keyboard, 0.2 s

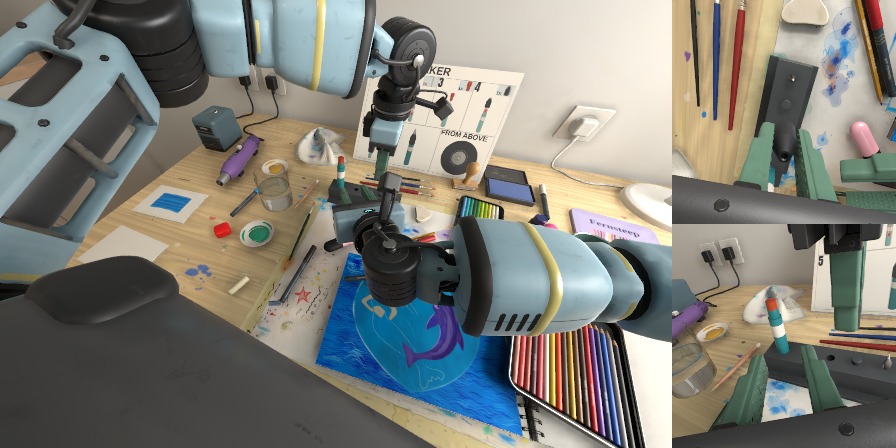R 37 309 334, -16 25 95, 98 -2 18, 32. L 98 301 398, 1 100 1, -33 1 -94, 19. Base. Head 26 51. Camera 409, 0 77 63, 100 0 0

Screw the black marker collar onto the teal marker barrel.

R> a7 f9 w18 L> a29 r21 w10 x19
